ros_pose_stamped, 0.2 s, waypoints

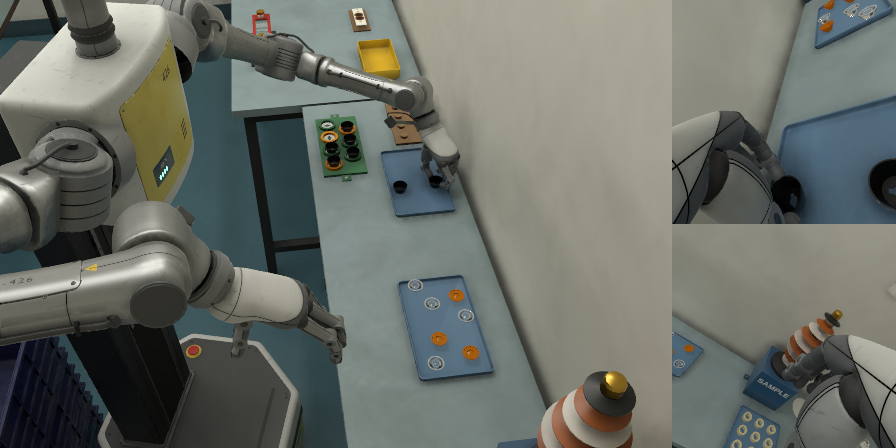R 419 -376 1241, 5 1 -100, 98 18 5, 104, tips 9 -10 133, 25 112 135, 7 113 135, -11 113 131. L 597 433 816, 3 -3 -100, -72 70 -4, 20, tips 15 -24 122, 18 -74 123, 7 -47 76, -11 -43 68. Base. Camera 577 -823 1920, -14 69 -71, 99 16 -3
right_pose: {position: {x: 0.4188, y: -0.3763, z: 1.2412}, orientation: {x: 0.640, y: 0.768, z: 0.019, w: 0.018}}
right_gripper: {position: 0.1037}
right_thumb: {thumb_x: 0.0088, thumb_y: -0.0100, thumb_z: 0.1331}
right_index: {index_x: 0.0249, index_y: 0.1123, index_z: 0.1349}
right_middle: {middle_x: 0.0065, middle_y: 0.1127, middle_z: 0.1353}
right_ring: {ring_x: -0.0114, ring_y: 0.1131, ring_z: 0.1313}
left_pose: {position: {x: 0.5972, y: 0.4327, z: 0.8165}, orientation: {x: -0.389, y: 0.921, z: -0.017, w: 0.008}}
left_gripper: {position: 0.0197}
left_thumb: {thumb_x: 0.0154, thumb_y: -0.0243, thumb_z: 0.1218}
left_index: {index_x: 0.0177, index_y: -0.0738, index_z: 0.1230}
left_middle: {middle_x: 0.0071, middle_y: -0.0466, middle_z: 0.0758}
left_ring: {ring_x: -0.0111, ring_y: -0.0434, ring_z: 0.0683}
base: {forward: 0.0000, left: 0.0000, turn_left: 0.000}

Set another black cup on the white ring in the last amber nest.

right_pose: {position: {x: 0.4187, y: -0.3764, z: 1.2412}, orientation: {x: 0.640, y: 0.768, z: 0.019, w: 0.018}}
left_pose: {position: {x: 0.5967, y: 0.4329, z: 0.8285}, orientation: {x: -0.389, y: 0.921, z: -0.017, w: 0.008}}
left_gripper: {position: 0.0047}
left_thumb: {thumb_x: 0.0153, thumb_y: -0.0299, thumb_z: 0.1208}
left_index: {index_x: 0.0177, index_y: -0.0688, index_z: 0.1219}
left_middle: {middle_x: 0.0071, middle_y: -0.0466, middle_z: 0.0728}
left_ring: {ring_x: -0.0111, ring_y: -0.0434, ring_z: 0.0659}
